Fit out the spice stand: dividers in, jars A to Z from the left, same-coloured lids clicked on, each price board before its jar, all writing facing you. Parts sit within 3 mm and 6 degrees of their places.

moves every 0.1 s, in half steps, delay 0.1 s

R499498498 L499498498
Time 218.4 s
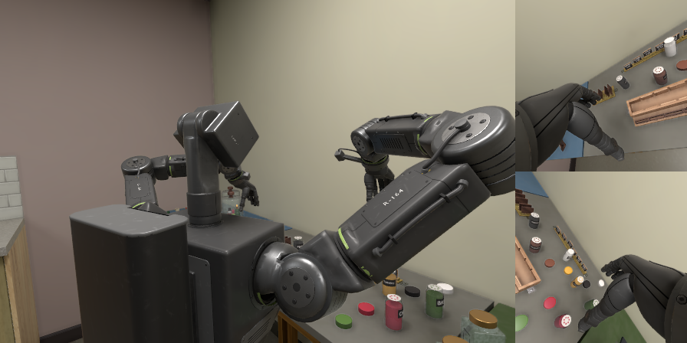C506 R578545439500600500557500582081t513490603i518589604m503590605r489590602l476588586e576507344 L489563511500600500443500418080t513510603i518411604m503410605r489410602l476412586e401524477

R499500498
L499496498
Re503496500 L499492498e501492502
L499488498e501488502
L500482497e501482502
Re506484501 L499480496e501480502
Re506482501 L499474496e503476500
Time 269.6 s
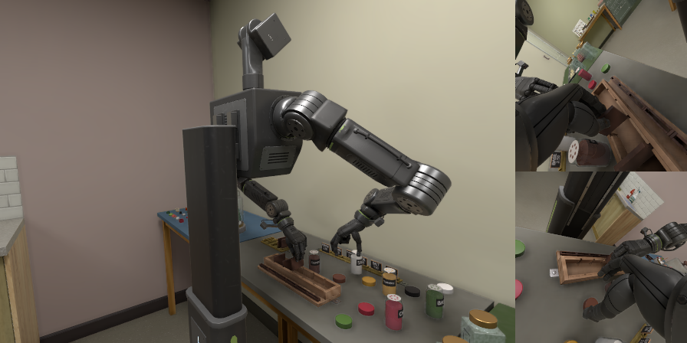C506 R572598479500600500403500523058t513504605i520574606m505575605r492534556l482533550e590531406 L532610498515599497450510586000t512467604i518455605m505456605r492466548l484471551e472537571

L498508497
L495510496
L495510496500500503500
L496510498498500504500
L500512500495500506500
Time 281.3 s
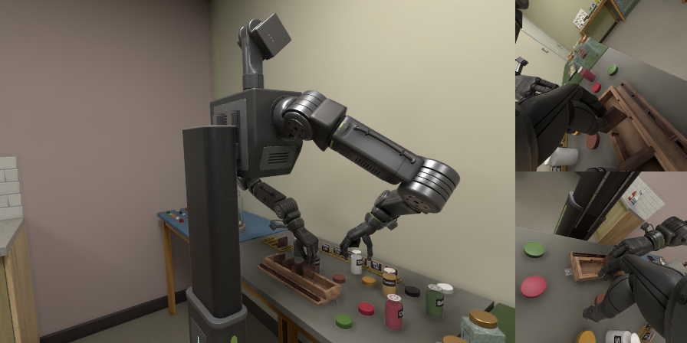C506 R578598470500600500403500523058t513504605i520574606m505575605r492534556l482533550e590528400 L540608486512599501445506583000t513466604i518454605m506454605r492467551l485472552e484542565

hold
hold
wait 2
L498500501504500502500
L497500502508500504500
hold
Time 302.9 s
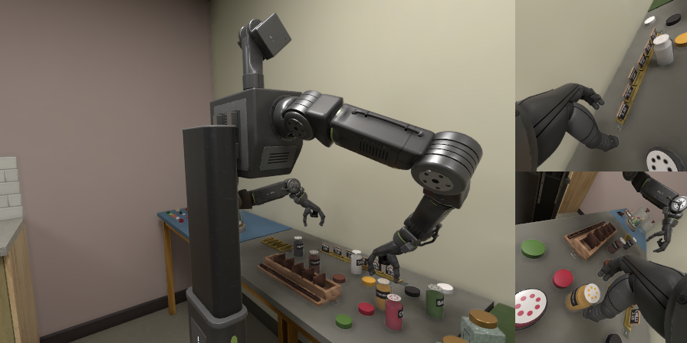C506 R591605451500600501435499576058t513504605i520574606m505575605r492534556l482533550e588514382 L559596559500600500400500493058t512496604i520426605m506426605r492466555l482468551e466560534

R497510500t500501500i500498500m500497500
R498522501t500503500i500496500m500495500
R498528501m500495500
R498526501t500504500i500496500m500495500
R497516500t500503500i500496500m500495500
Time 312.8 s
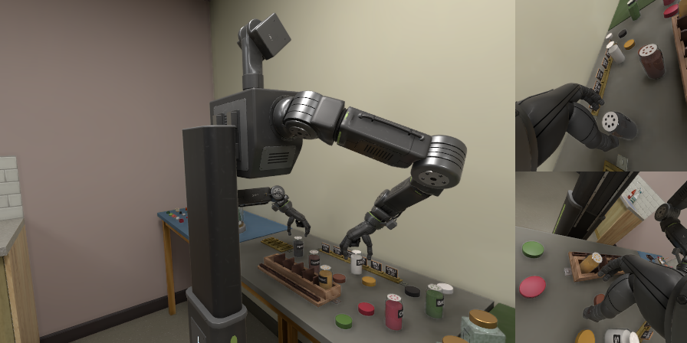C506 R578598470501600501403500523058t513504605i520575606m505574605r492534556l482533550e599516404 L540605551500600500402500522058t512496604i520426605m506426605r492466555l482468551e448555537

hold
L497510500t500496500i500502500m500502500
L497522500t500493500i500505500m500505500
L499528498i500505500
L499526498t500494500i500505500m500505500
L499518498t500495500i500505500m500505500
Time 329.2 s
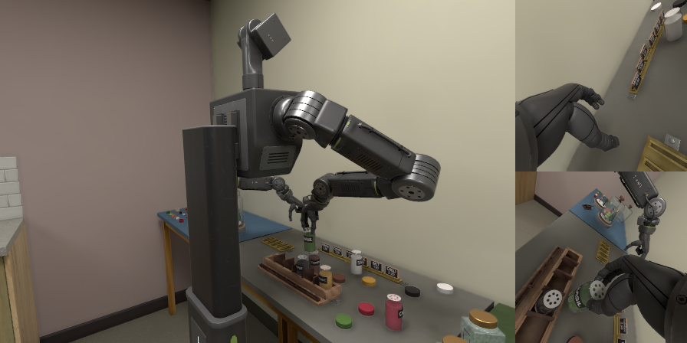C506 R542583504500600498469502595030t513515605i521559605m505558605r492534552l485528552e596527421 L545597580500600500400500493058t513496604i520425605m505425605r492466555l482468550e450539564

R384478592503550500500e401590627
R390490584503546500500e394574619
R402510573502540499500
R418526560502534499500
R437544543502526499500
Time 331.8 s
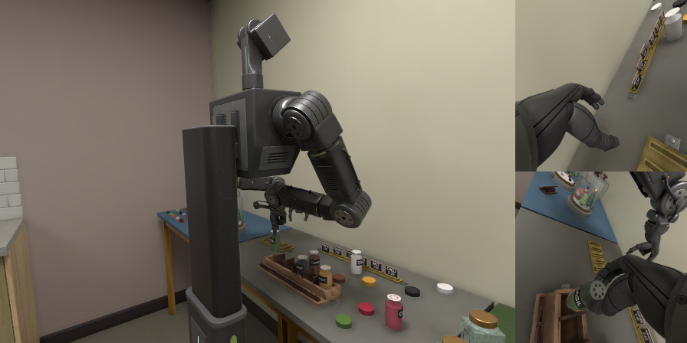C506 R514593527500600500509500600030t513515605i521559605m505558605r492534552l485528552e565551449 L545597580500600500400500493058t513496604i520425605m505425605r492466555l482468550e450539564

R499510496500496497500e505496504
R500512497
R499512498
R499512498
R498512497
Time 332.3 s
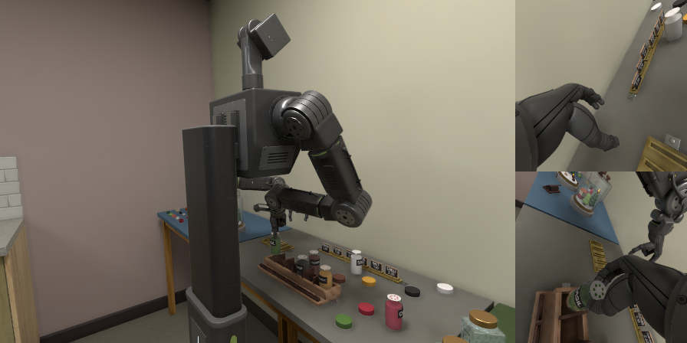C506 R514596526501600500507500600030t513515605i521559605m505558605r492534552l485528552e566551449 L545597580500600500400500493058t513496604i520425605m505425605r492466555l482468550e450539564

R499512496
R500514497
R500514497
R500514497
R500512497
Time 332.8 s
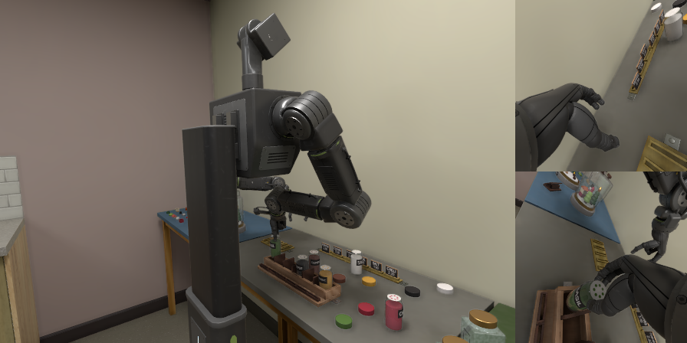C506 R514599526501600500507500600030t513515605i521559605m505558605r492534552l485528552e565551449 L545597580500600500400500493058t513496604i520425605m505425605r492466555l482468550e450539564

R500512497
R499512496
R498512497
R498514497
R499514498
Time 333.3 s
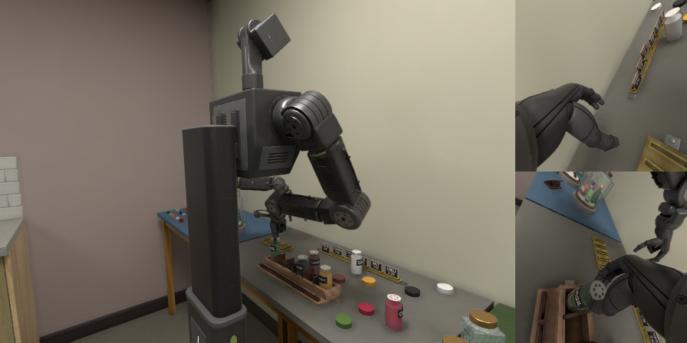C506 R514601526501600500507500600030t513515605i521559605m505558605r492534552l485528552e565552448 L545597580500600500400500493058t513496604i520425605m505425605r492466555l482468550e450539564

R500514497
R500512497
R500512497
R500512497
R500512497
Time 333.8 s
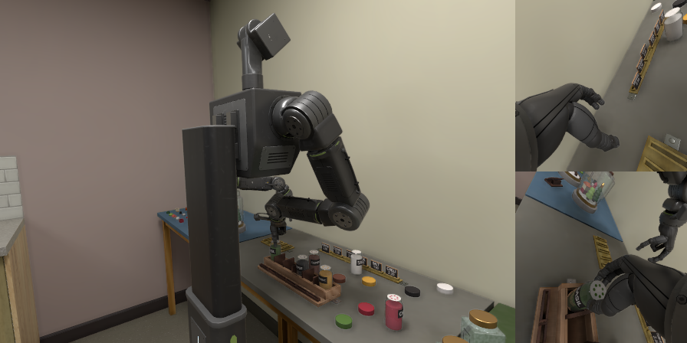C506 R514604526501600500507500600030t513515605i521559605m505558605r492534552l485528552e564552448 L545597580500600500400500493058t513496604i520425605m505425605r492466555l482468550e450539564

R499512498
R499508498
hold
hold
hold
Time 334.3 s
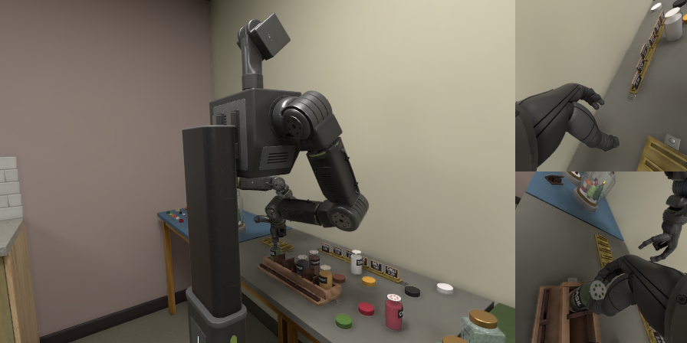C506 R514607527501600500507500600030t513515605i521559605m505558605r492534552l485528552e563553447 L545597580500600500400500493058t513496604i520425605m505425605r492466555l482468550e450539564

R499500496t501519496i499491498m500491497l500500501
R499502496t500506499i500497499m500497499l500500501
Rt500499500i500501500m500501500l501500500
Rt500499500i500501500m500501500l501500500
Rt500499500i500502500m500502500
R500496497t500498500i500502500m500502500 L500498493
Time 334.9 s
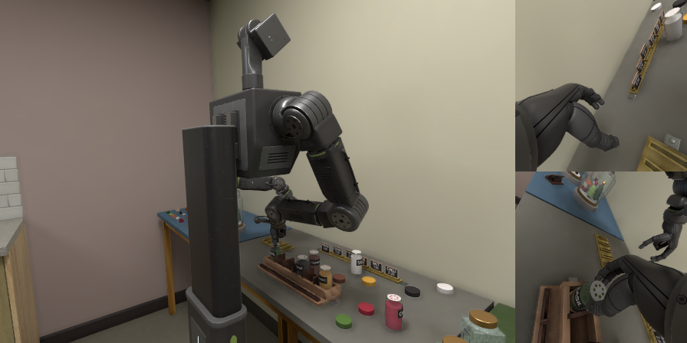C506 R514607526501600500507500600034t513513605i521560605m505560606r492534552l485528552e563553447 L545597580500600500400500493058t513496604i520425605m505425605r492466555l482468550e450539564

R500486497t500495500i500506500m500507500r500500501l500501500 L500500477500506500500e500512487
R504472495500498500500t500491500i499511500m500511500r500500502l499502499 L502500450500514500500e499524473
R516466478501488502500t500491500i499512500m500512500l499503498e541482491 L506502412500528500500e501542452
R535464453501474502500t500495500e571468471 L510504379500540500500e506554435
R558472421500456500500r500500502l500501500e604448445 L512506352500548500500e508550438
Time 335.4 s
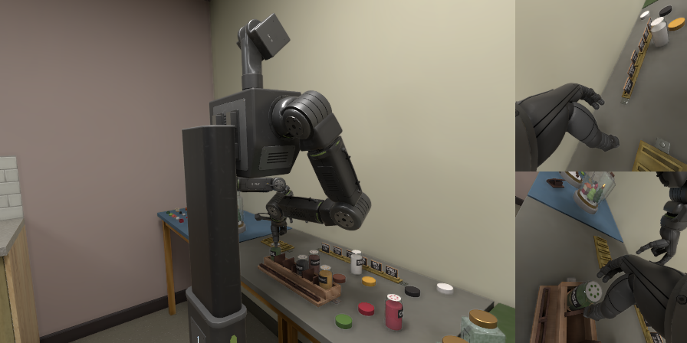C506 R515603525501600500504500600055t513504605i520572606m505572606r492534553l483530551e565552447 L545597572500600500400500502058t513496604i520425605m505425605r492466555l482468550e450542561

R577480396500442500500l500501500e623426424 L514506338500554500500
R590484381500434500500e633404413 L514506331500556500500
R597486373498430501500 L513506329499558498500
R597486370498428501500l500501500 L513508329499558498500
R597486370498426501500 L513508329499558498500
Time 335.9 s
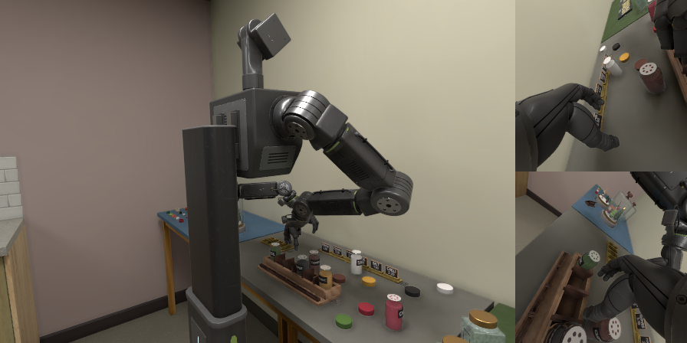C506 R530600505501600501464499593058t513504605i520574605m505574606r492534555l483532550e587538433 L548599541500600501407500538058t513496604i520425605m505425605r492466555l482468550e453550551

R597486370498426501500e594328468 L512508337500554500500
R594486375497430502500l500501500e579316508 L510510351498550501500
R581488398497444502500e556336533 L507512394500536500500
R564490423497458502500e533374540 L503514438
R549494442497470500500e517418525 L498516471499510498500
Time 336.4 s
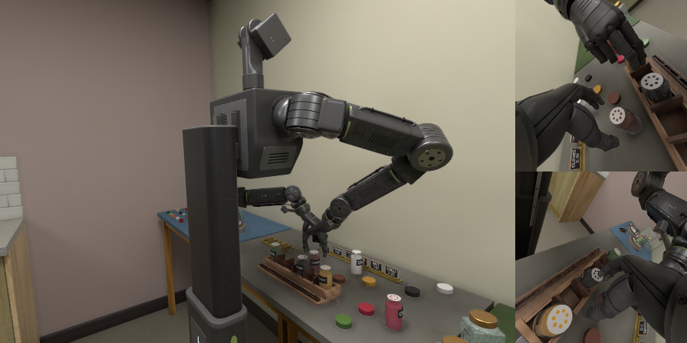C506 R548597481500600501426499568058t513504605i520574605m505574606r492534555l483533550e605508426 L550601513500600501425500566058t513496604i520425605m505425605r492466555l482468550e461556544

R539496452499474498500e510448500 L497516487
R536496458499476498500e504472479 L498514491
R536496455499474498500e502486450 L500514493500502500500
R549494435499462498500e490514395 L498510494
R565490410498448501500e474532344
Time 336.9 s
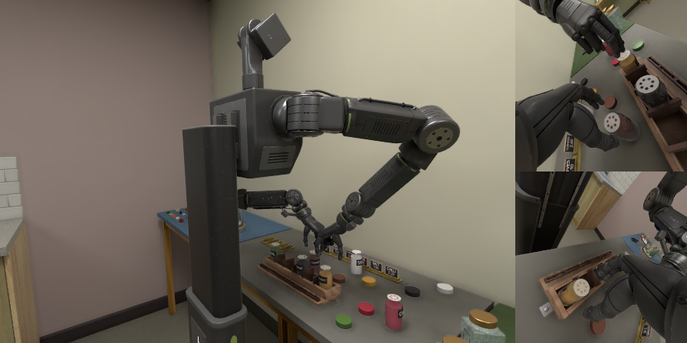C506 R556597472501600500415500553058t513504605i520574605m505574606r492534555l483533550e607497425 L551604510501600500427500568058t513496604i520425605m505425605r492466555l482468550e462557542

R579486386500436503500e459536332
R591484372500428503500e456522357
R595486367500426503500
R597488370498426501500 L498500501
R593494378497430500500
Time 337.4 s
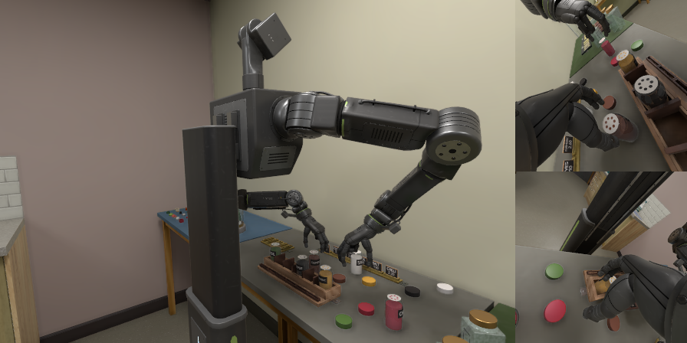C506 R572595450500600501401499513058t513504605i520574605m505574606r492534555l483533550e601502397 L550604510500600500427500568058t513496604i520425605m505425605r492466555l482468550e462557542

R586500389499434498500
R566514412499448498500
R545524438499464498500e502502506
R525524463496478498500
hold
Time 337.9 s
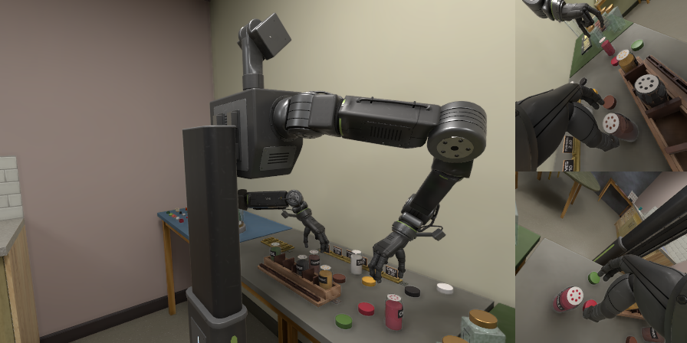C506 R587596431499600501403499476058t513504605i520574605m505574606r492534555l483533550e598500390 L551605510500600500427500568058t513496604i520425605m505425605r492466555l482468550e463557542

hold
hold
hold
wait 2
R497500502
R495500504
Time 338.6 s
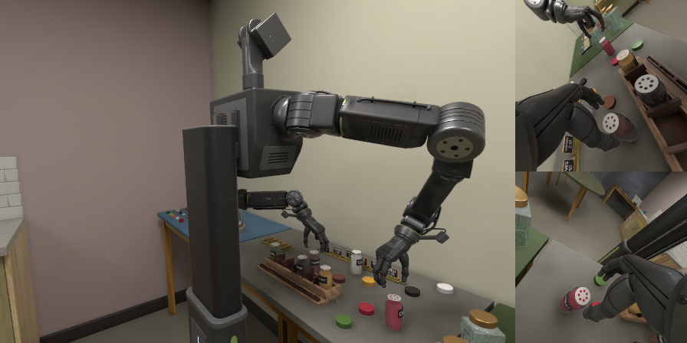C506 R588598430500600499404499473058t513504605i520574605m505574606r492534555l483533550e598500392 L551605510500600500427500568058t513496604i520425605m505425605r492466555l482468550e463557542

hold
hold
hold
hold
L497510500t500495500i500505500m500505500
L498522501
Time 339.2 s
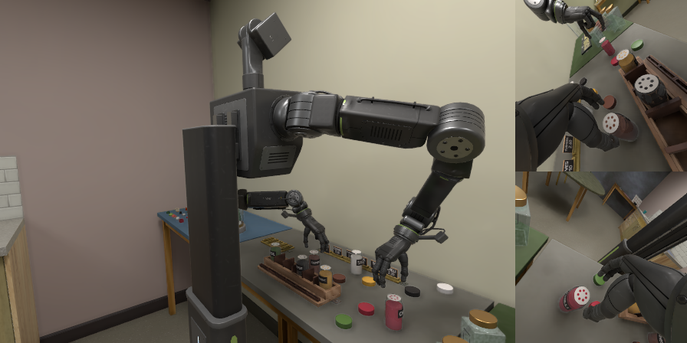C506 R587598430500600499404500473058t513504605i520574605m505574606r492534555l483533550e599500392 L551605510500600500427500568058t513496604i520425605m505425605r492466555l482468550e463557542

L498528501t500495500i500505500m500505500
L498526501t500495500i500505500m500505500
L497518500t500496500i500505500m500505500
Lt500496500i500505500m500505500
Lt500496500i500505500m500505500
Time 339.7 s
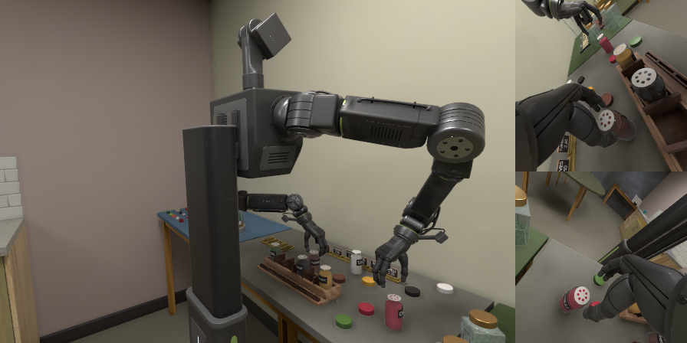C506 R587598431500600499404500473058t513504605i520574605m505574606r492534555l483533550e599500392 L551609510500600500427500568044t513489605i520433605m505433605r492466555l482468550e463557541

Lt500496500i500505500m500505500
Lt500496500i500505500m500505500
Lt500496500i500505500m500505500
Lt500501500i500501500m500505500
Lt500494499i500503499m500503499
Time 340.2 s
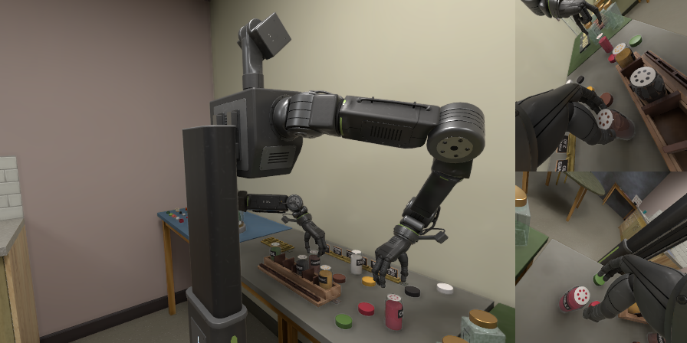C506 R587598430500600499404500473058t513504605i520574605m505574606r492534555l483533550e599500392 L551610510500600500427500568034t513486605i520439606m505440606r492466555l482468550e463557541

Lt501481496i499509498m500508497r500500498l500499499
Lt503469491i498514496m499512495l501500498
Lt502476494i499511497m500510496r500500497
Lt502476494i499512497m500511496l501500498
Li499513497r500500498l500500498
Lt502475493m499512496r500500498l500500498
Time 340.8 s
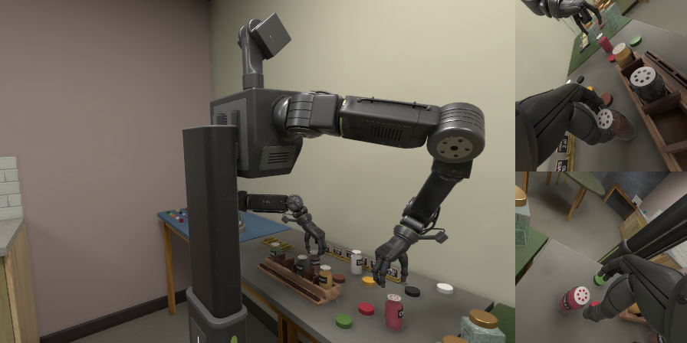C506 R587598431500600499404500473058t513504605i520574605m505574606r492534555l483533550e599500392 L551610510500600500427500568031t513484604i520441605m505441605r492466552l483467548e463557541

Lr500500498l502502502
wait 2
Ll501502503
hold
Ll501501503
hold
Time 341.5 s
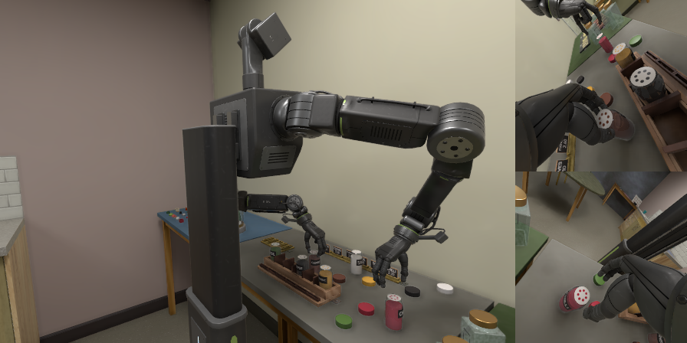C506 R587598430500600499404500473058t513504605i520574605m505574606r492534555l483533550e599500392 L551610510500600500427500568030t512484604i521441605m504441605r492466551l484471551e463557541

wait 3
L497492500
L496480501500502500500
L489454499500512500500
L481428495500526500500e506484541
L461406489500554500500e514472565
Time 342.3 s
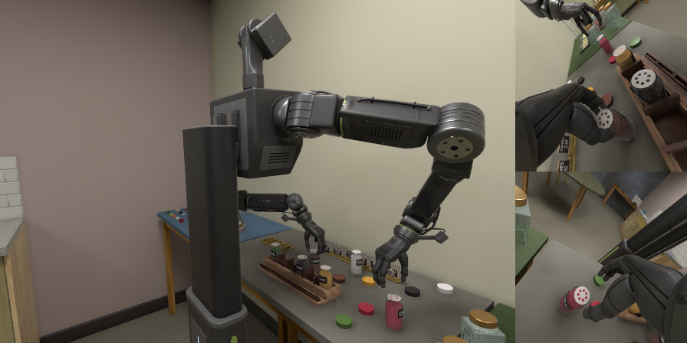C506 R587598430500600499404499473058t513504605i520574605m505574606r492534555l483533550e599500392 L550607510500600500428500569030t512484604i521441605m504441605r492466550l484471552e463557542

L444400483500580500500e531450597
L430406478500600500500e551430619
L425420477498606501500e568414624
L424442480500604503500e576414608
L428462482500596503500e576420583
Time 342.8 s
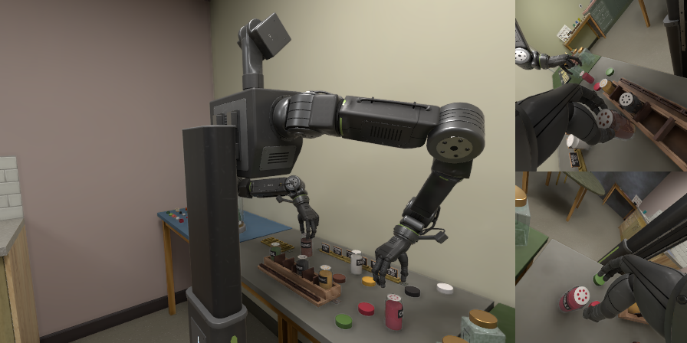C506 R587598431500600499404500473058t513504605i520574605m505574606r492534555l483533550e599500392 L541589506502600501470500595030t512484604i521441605m504441605r492466550l484471552e469548559

R497498500 L438494485500582503500e566440553
L450522488500564503500e554460531
L467540493500542503500e541478514
L482546496500524503500e526492505
L492534499
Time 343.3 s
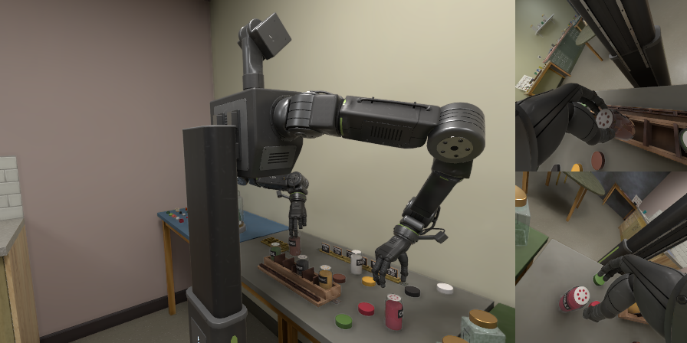C506 R587598431500600499404500473058t513504605i520574605m505574606r492534555l483533550e599500392 L530588503501600501522499598030t512484604i521441605m504441605r492466550l484471552e480536571

L496522501
hold
hold
hold
hold
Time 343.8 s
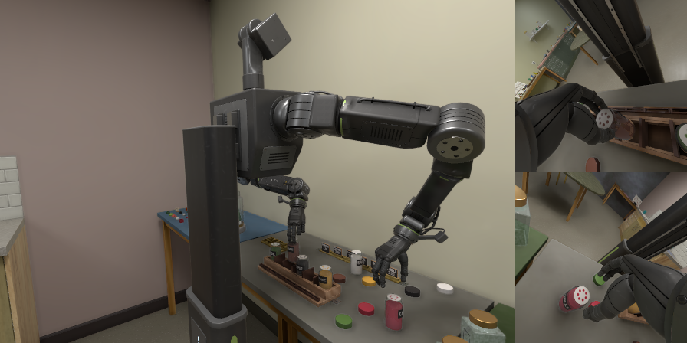C506 R587598431500600499404500473058t513504605i520574605m505574606r492534555l483533550e599500392 L529593503500600500527500596030t512484604i521441605m504441605r492466550l484471552e482536570

hold
L496500501498502501500e506492505
L493500500e510488507
Le514484509
L496502501501502502500
L496506501
L498510501
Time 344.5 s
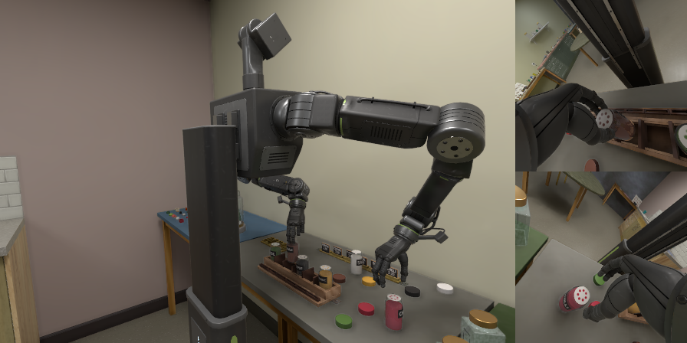C506 R587598431500600499404500473058t513504605i520574605m505574606r492534555l483533550e599500392 L529594503499600500528500596030t512484604i521441605m504441605r492466550l484471552e484535572

L497514500
L497514500
L497514500
L498512501
L498514501
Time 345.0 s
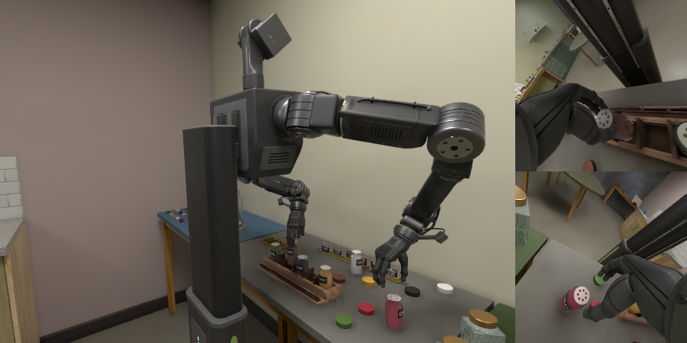C506 R587598431500600499404500473058t513504605i520574605m505574606r492534555l483533550e599500392 L529596503499600500528500596030t512484604i521441605m504441605r492466550l484471552e484535571

L497514500
L497514500
L497512500
L497512500
L497514500
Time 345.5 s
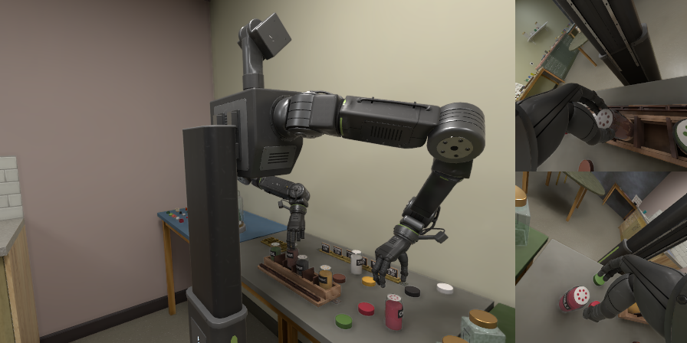C506 R587598431500600499404500473058t513504605i520574605m505574606r492534555l483533550e599500392 L529599503499600500528500596030t512484604i521441605m504441605r492466550l484471552e484536570

L497514500
L498514501
L498514501
L498514501
L497512500
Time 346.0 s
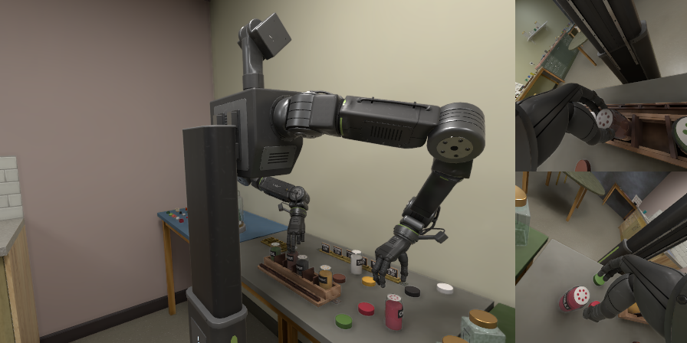C506 R587598431500600499404500473058t513504605i520574605m505574606r492534555l483533550e599500392 L529602503499600500528500596030t512484604i521441605m504441605r492466550l484471552e484537569

L497512500
L497514500
L497514500
L497514500
L497510500
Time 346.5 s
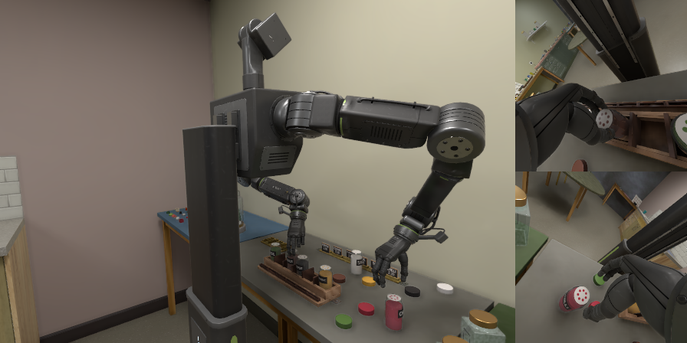C506 R587598431500600499404500473058t513504605i520574605m505574606r492534555l483533550e599500392 L529605503499600500528500596030t512484604i521441605m504441605r492466550l484471552e484538568

hold
hold
hold
hold
R499512496502500499500 L497502500t501487498i499506499m500506499
R501526494 Lt501500500i500501500m500501500l500499500
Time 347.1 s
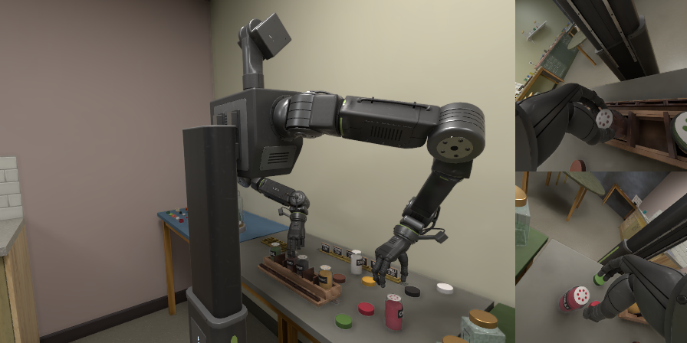C506 R587598431500600499404500473058t513504605i520574605m505574606r492534555l483533550e599500392 L529607503499600500528500596030t512484604i521441605m504441605r492466550l484471552e484539568

R501538492e495528504 Lt500501500i500499500m500499500l500499500
R503538490 Lt500501500i500498500m500498500l500501500
R501528494 Lt500501500i500497500m500497500l500501500
L498498501t500502500i500497500m500497500
R499506498 L497486500t500507500i500492500m500491500r500500502l500498499
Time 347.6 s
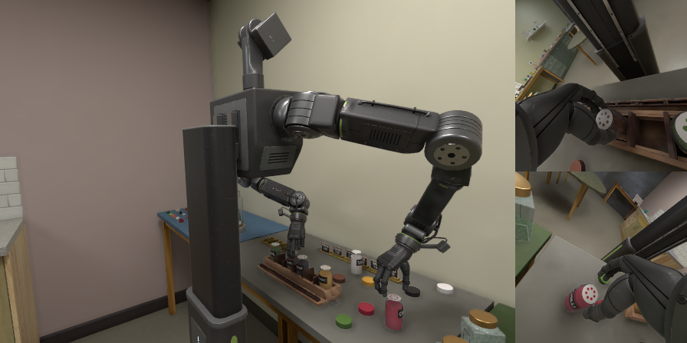C506 R588604429500600500404500473058t513504605i520574605m505574606r492534555l483533550e598504393 L529607503499600500528500596036t513487605i521438606m504439606r492466550l484471552e484539568

L498474504499496498500t500510500i499488500m500487500r500500503
L507466520499482498500t500508500l500499500
R497498500 L518466539500462500500t500504500r500500503l500499500
L531470564500436500500m501498500l500499500
L542478584500418500500
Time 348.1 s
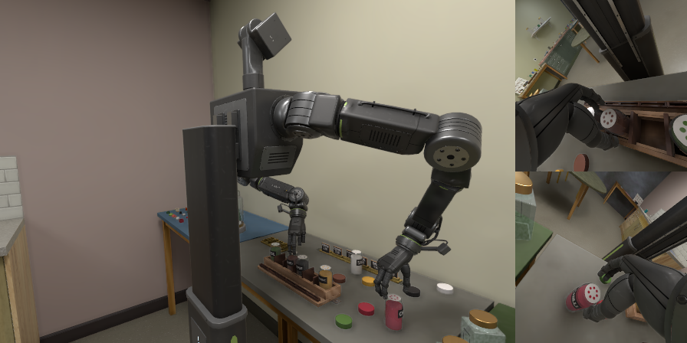C506 R588605429500600500404500473058t513504605i520574605m505574606r492534555l483533550e598505393 L530603505499600500521500598058t512496605i520426606m505426606r492466553l483470551e482537570

L550482598500404497500r500500501l500499500
L553486605500398497500l500499500
L554486607500394497500e443470521
L554486607500394497500
L554484607499394498500
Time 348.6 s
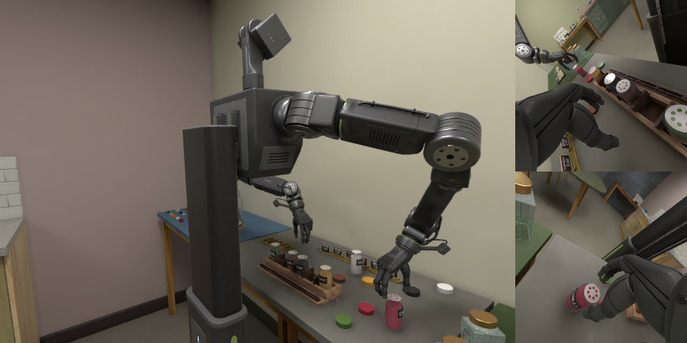C506 R588605429500600500404500473058t513504605i520574605m505574606r492534555l483533550e598505393 L540599523499600500460500592058t512496605i520425606m505425606r492466555l483468551e470531575

L553484605499396498500
L551486599500402497500e467518483
L550486588500410497500e464562447
L548488582502416499500e465610396
L544488584502414499500e480642346
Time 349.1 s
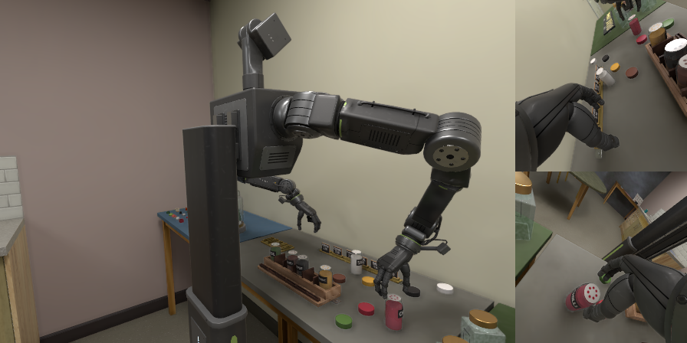C506 R588605429500600500404500473058t513504605i520574605m505574606r492534555l483533550e598505393 L551596543500600499411501546058t512496605i520425606m505425606r492466555l483468551e462532574

L534496584503418500500e501638328
L519508574502428503500e519606347
L509518554502448503500e526570387
Le520538431
L500510513501486502500
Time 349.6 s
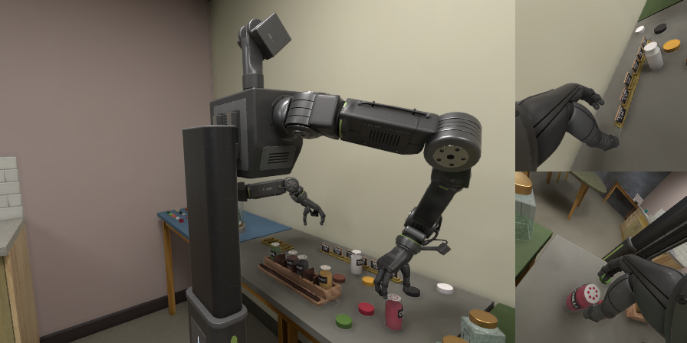C506 R588605429500600500404500473058t513504605i520574605m505574606r492534555l483533550e598505393 L559595557501600499400501499058t512496605i520425606m505425606r492466555l483468551e462554548

hold
hold
L497500500
hold
R497502500t500503500i500496500m500496500
R497514500t500504500m500495500
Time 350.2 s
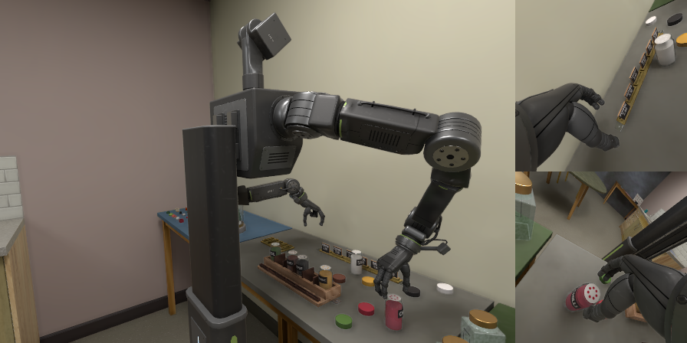C506 R588605429500600500404500473058t513504605i520574605m505574606r492534555l483533550e598505393 L559596559500600500400500492058t512496605i520425606m505425606r492466555l483468551e463557543

R496524501i500496500m500495500
R496528501t500503500i500496500m500495500
R498522501t500504500i500495500m500495500
R498514501i500495500m500495500
Rt500504500i500495500m500494500
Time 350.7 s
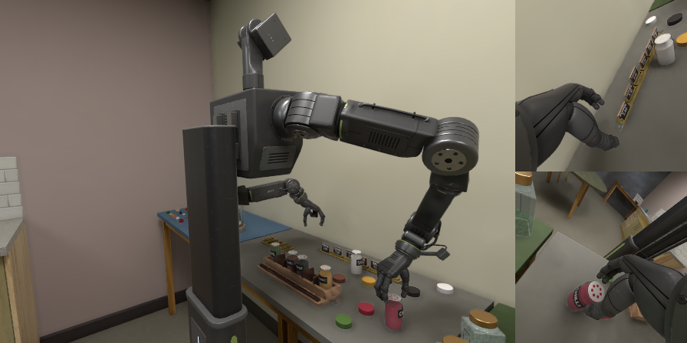C506 R588609429500600500404500473047t513508605i520568606m505567606r492534555l483533550e598507395 L559596559500600500400500492058t512496605i520425606m505425606r492466555l483468551e463557543

Rt500504500i500495500m500494500
Rt500504500i500495500m500494500
Rt500505500i500494500m500494500
Rt500505500i500494500m500499500
Rt500503499i500498499m500498499
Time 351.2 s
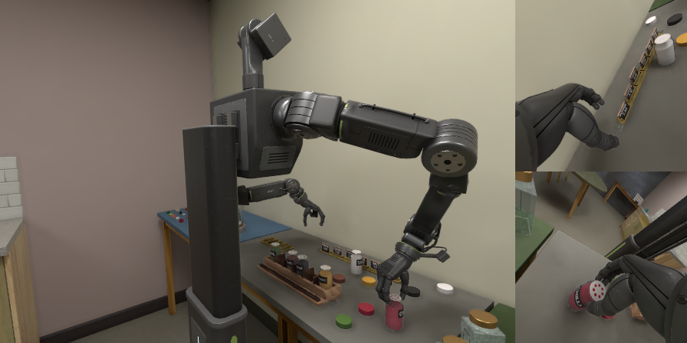C506 R588610429500600500404500473034t513513605i520561606m505560606r492534555l483533550e598508395 L559596559500600500400500492058t512496605i520425606m505425606r492466555l483468551e463557543

Rt501516497i499493498m500492497r499500499l500500498
Rt502525494i498489497m500487495r500500497
Rt502524494l500500498
Rt502524494i498488497m500487496l500500498
Rr500500498
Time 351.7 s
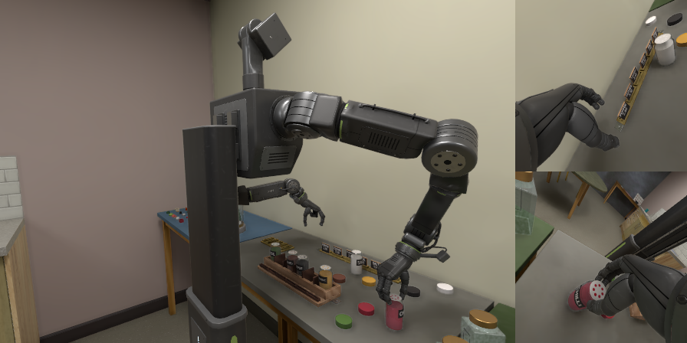C506 R588610429500600500404500473031t513516605i520559605m505559605r492534553l482533548e598508395 L559596559500600500400500492058t512496605i520425606m505425606r492466555l483468551e463557543

Ri499487497r500500498l501500498
Rr500500498
Rt501524493i499488497l502498502
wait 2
Rl501498503
hold
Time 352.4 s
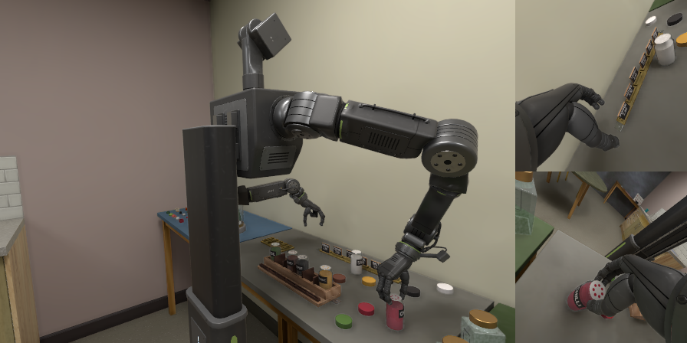C506 R588610429500600500404500473031t513515604i521559605m506558606r492534550l484531548e598508395 L559596559500600500400500492058t512496605i520425606m505425606r492466555l483468551e463557543

Rm499488495l502498503
hold
hold
hold
hold
R497492500
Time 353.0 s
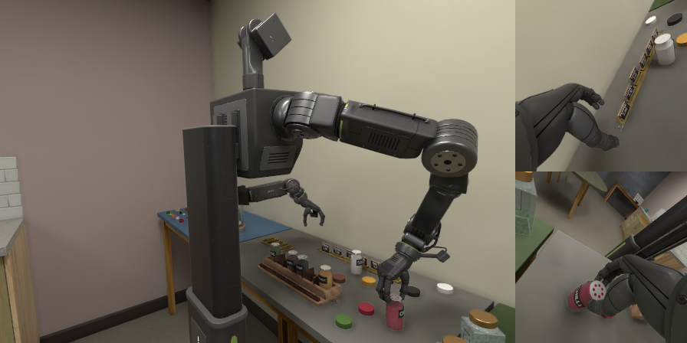C506 R588610429500600500404500473030t513515604i521559605m505558605r492534550l485529552e598508395 L559596559500600500400500492058t512496605i520425606m505425606r492466555l483468551e463557543

R498482504500504500500
R496470528500514500500
R494460558500528500500
R490454599500544500500
R485454632501558502500e516494533
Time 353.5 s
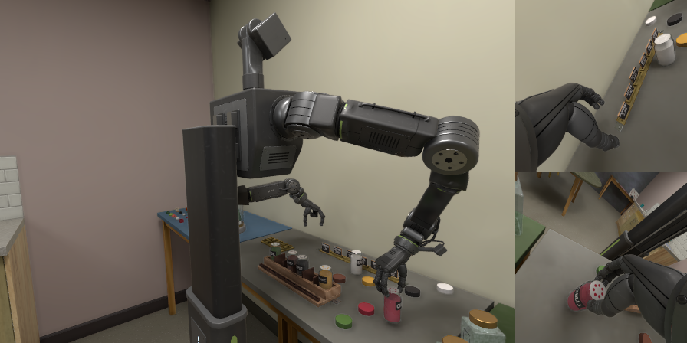C506 R588605434500600500402500482030t513515604i521559605m505558605r492534550l485529552e598506395 L559596559500600500400500492058t512496605i520425606m505425606r492466555l483468551e463557543

R480452654503568500500e519500548
R473454662503576500500e519498551
R461452663501580502500e518498549
R450452659501582502500e517496552
R437450654501584502500e518492557
